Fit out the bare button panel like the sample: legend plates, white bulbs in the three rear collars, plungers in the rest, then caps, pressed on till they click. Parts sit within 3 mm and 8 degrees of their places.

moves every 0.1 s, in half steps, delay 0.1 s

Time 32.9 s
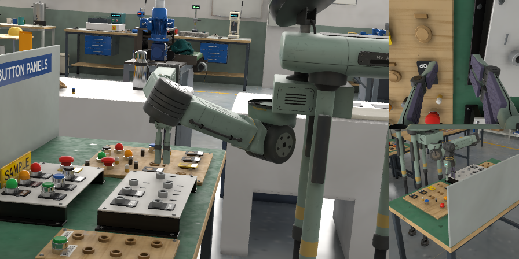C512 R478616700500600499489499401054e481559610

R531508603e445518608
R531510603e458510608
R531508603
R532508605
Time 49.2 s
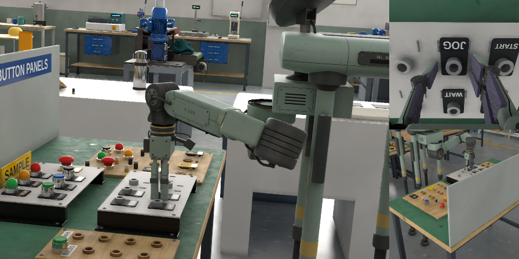C512 R481621627503600499489500401054e546573568

R500482500
R500468510
R503460533
R507462561
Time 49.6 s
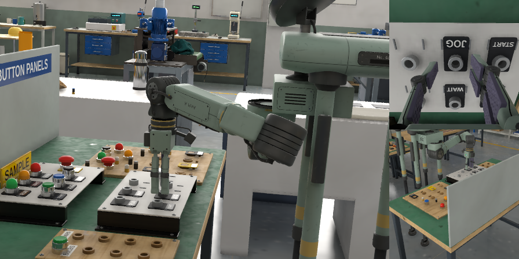C512 R481616629503600499489500401054e545571569

R510478584e447456519
R511492601e433454525
R512502608501500502500e425456531
R512506608
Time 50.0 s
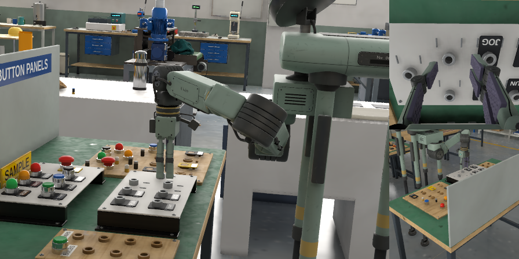C512 R483611648503600499489499401054e534561573

R512508605e400486541
R513510607e384508546
R512510605e382512558
R512508605e388504571
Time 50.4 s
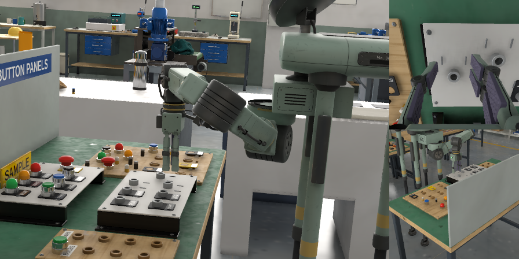C512 R486613671502600499489499401054e512557583

R511508607e391506584
R511508607e398508591
R513508607503500500500e406514600
R513508607e421504606
